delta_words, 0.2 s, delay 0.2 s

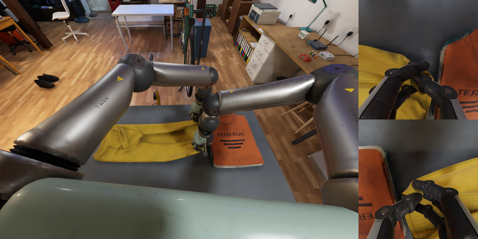R 112 616 258, 0 100 -1, -100 0 -2, 0, tips 0 -2 141, 23 -1 143, 0 14 148, -23 -3 143. L 111 612 439, 0 100 1, 100 0 0, 0, tips 0 -2 142, 23 9 142, 0 -19 146, -23 -1 144. Base. Head 5 55. Camera 731, 0 82 57, 100 0 0

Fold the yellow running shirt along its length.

R right 4 up 36 near 5 tipaway 0t500510494i500499500m500487495r500500500 L right 5 up 37 away 5t500488493i500501500m500511497r500502499 B500500500
